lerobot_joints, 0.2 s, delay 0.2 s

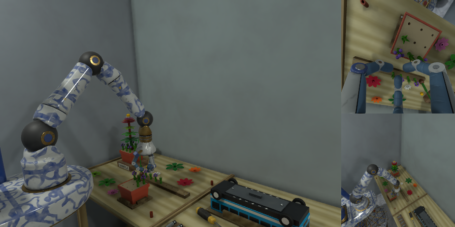R joints -10 39 -21 113 30 35 -115, 480 -34 131, -1 6 -100, 13 99 6, 24, tips 0 -20 133, 17 9 132, -17 10 132. Torso joints 577. Base. Camera -190 -902 599, 69 70 -18, 70 -71 -6
{"j1.pos": -10.1, "j2.pos": 38.9, "j3.pos": -20.7, "j4.pos": 113.0, "j5.pos": 29.9, "j6.pos": 34.6, "j7.pos": -114.5, "grip.pos": 17, "thumb_x.pos": 0.0, "thumb_y.pos": -20.2, "thumb_z.pos": 132.6, "index_x.pos": 17.3, "index_y.pos": 9.4, "index_z.pos": 132.2, "middle_x.pos": -17.0, "middle_y.pos": 9.9, "middle_z.pos": 132.4, "t1.pos": 577.0, "forward.pos": 0.0, "left.pos": 0.0, "turn_left.pos": 0.0}

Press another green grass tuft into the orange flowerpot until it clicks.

{"j1.pos": -11.0, "j2.pos": 50.6, "j3.pos": -18.5, "j4.pos": 96.1, "j5.pos": 25.9, "j6.pos": 37.8, "j7.pos": -119.5, "grip.pos": 17, "thumb_x.pos": 0.0, "thumb_y.pos": -20.8, "thumb_z.pos": 132.3, "index_x.pos": 18.0, "index_y.pos": 9.7, "index_z.pos": 132.5, "middle_x.pos": -17.1, "middle_y.pos": 9.8, "middle_z.pos": 132.9, "t1.pos": 577.4, "forward.pos": 0.2, "left.pos": 0.1, "turn_left.pos": 0.0}
